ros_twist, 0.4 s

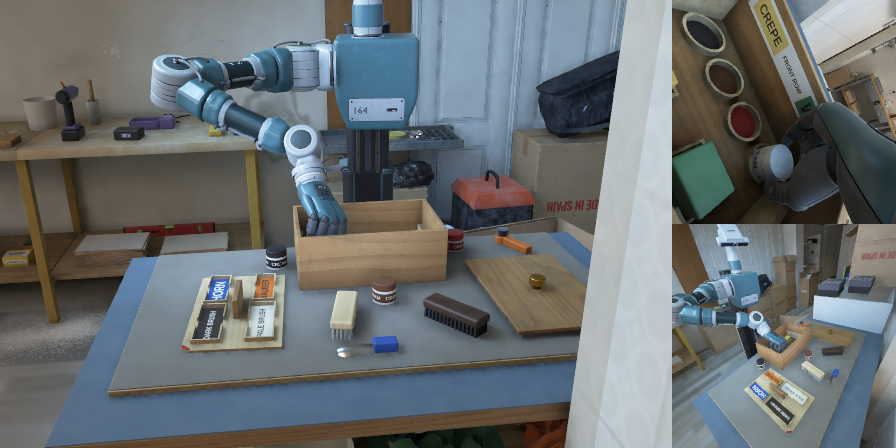R 528 -96 57, 20 -17 -96, 79 61 5, 27, tips 15 17 124, 15 74 126, 6 45 63, -10 43 56, -22 42 51. Base. Camera 1640 -23 557, -93 -4 -36, -3 100 -2

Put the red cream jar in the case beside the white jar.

twist: {linear: {x: -0.066, y: 0.135, z: 0.094}, angular: {x: 0.00, y: 0.00, z: 0.00}}
gripper: {position: 0.039}
thumb: {thumb_x: 0.000, thumb_y: -0.014, thumb_z: 0.000}
index: {index_x: 0.000, index_y: 0.016, index_z: 0.000}
middle: {middle_x: 0.000, middle_y: -0.003, middle_z: 0.025}
ring: {ring_x: 0.001, ring_y: -0.011, ring_z: 0.016}
little: {little_x: 0.000, little_y: -0.005, little_z: 0.011}
cmd_vel: {linear: {x: 0.000, y: 0.000}, angular: {z: 0.000}}
